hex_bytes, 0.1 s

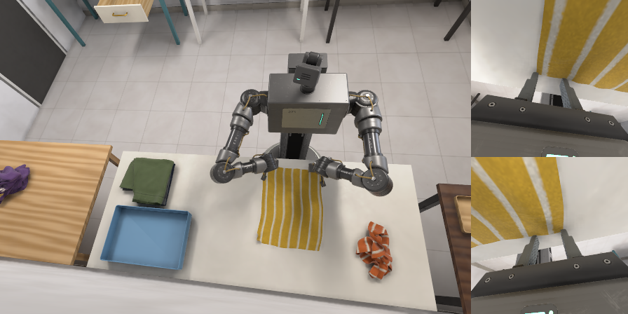R 22 1454 627, 4 94 34, -99 0 13, 44. L 292 1454 583, 4 94 34, -99 0 13, 44. Base. Camera 2270, -11 90 43, 99 12 0

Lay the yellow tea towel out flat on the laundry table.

7F88007F280080080098C7F87FF7F2800800800997800800800
